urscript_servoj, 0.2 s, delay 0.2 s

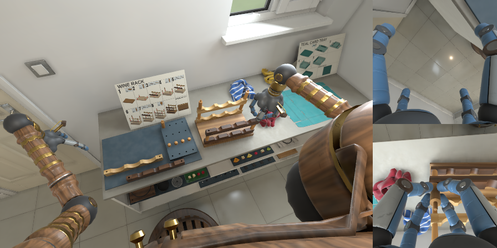R joints 93 66 -98 107 65 -89 -27, 509 -573 199, 0 0 -100, 74 67 0, 19, tips 0 -19 178, 20 0 178, 0 20 178, -19 0 178. L joints 17 22 8 90 -3 -112 64, 638 479 125, 0 0 -100, 0 -100 0, 195, tips 0 110 179, 110 0 179, 0 -110 179, -110 0 179. Torso joints 551. Base. Head -18 56. Camera 103 -24 943, 53 -17 -83, -30 -95 0
servoj([1.6300, 1.1557, -1.7136, 1.8751, 1.1352, -1.5616, -0.4646]) # right
rq_move(230) # right
set_thumb([0.000, -0.019, 0.178]) # right
set_index([0.020, 0.000, 0.178]) # right
set_middle([0.000, 0.020, 0.178]) # right
set_ring([-0.019, 0.000, 0.178]) # right
servoj([0.3013, 0.3882, 0.1400, 1.5779, -0.0570, -1.9608, 1.1176]) # left
rq_move(0) # left
set_thumb([0.000, 0.110, 0.179]) # left
set_index([0.110, 0.000, 0.179]) # left
set_middle([0.000, -0.110, 0.179]) # left
set_ring([-0.110, 0.000, 0.179]) # left
set_torso([0.551])
set_base([0.000, 0.000, 0.0000])
set_head([-0.3072, 0.9788])

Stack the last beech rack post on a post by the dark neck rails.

servoj([1.6320, 1.1614, -1.7056, 1.8837, 1.1429, -1.5705, -0.4618]) # right
rq_move(218) # right
set_thumb([0.000, -0.024, 0.179]) # right
set_index([0.024, 0.000, 0.179]) # right
set_middle([0.000, 0.024, 0.179]) # right
set_ring([-0.024, 0.000, 0.179]) # right
set_base([0.000, 0.000, -0.0002])
